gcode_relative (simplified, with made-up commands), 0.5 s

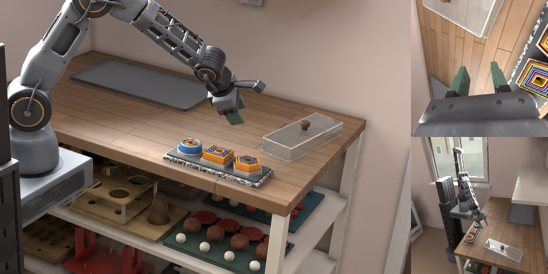R 447 -382 120, 53 -22 -82, -82 -38 -43, 44. Base. Camera -1087 -1094 827, 80 42 -42, 49 -87 7

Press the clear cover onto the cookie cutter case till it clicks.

G91 G1 X35.9 Y-27.2 Z0.2 A-21.5 B16.4 C25.0 S44.0
